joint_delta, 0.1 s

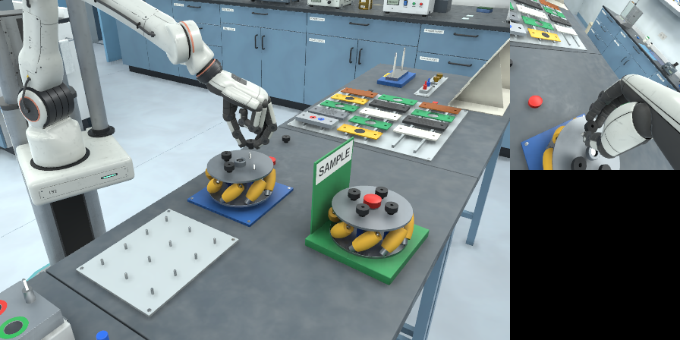R joints -34 9 106 20 37 -54, 522 401 140, 2 3 -100, 54 84 4, 17, tips 21 48 176, 34 88 178, 9 86 178, -14 60 80, -31 59 72. Torso joints 464. Camera 1399 -118 616, -75 45 -48, 53 85 -2

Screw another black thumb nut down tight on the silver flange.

R500502500500500500485t501513496i499494498m500493497r500500500l501500500
